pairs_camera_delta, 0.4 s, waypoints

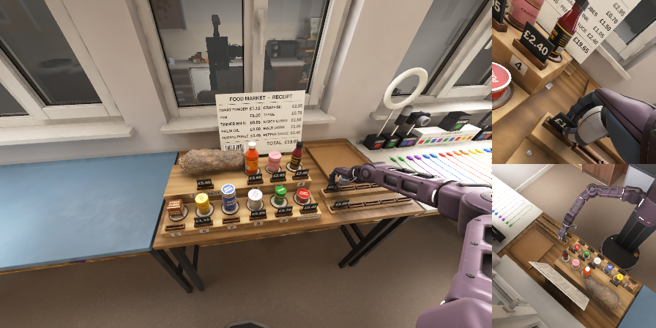R 379 86 703, -1 72 70, -14 -69 71, 13, tips 13 27 104, 20 53 105, 5 52 105, -9 34 56, -18 33 50. Base. Head -8 40. Camera 607, 0 -76 -65

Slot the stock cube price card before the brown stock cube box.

position x=+0 y=+3 z=+2 rotation rx=+0.1 ry=+0.0 rz=-0.1 grip=-12 thumb thumb_x=+0 thumb_y=+6 thumb_z=+0 index index_x=+0 index_y=-6 index_z=+0 middle middle_x=+0 middle_y=-8 middle_z=+0 ring ring_x=+0 ring_y=+0 ring_z=+0 little little_x=+1 little_y=+0 little_z=-1 | base forward=+0 left=+0 turn_left=+0.0
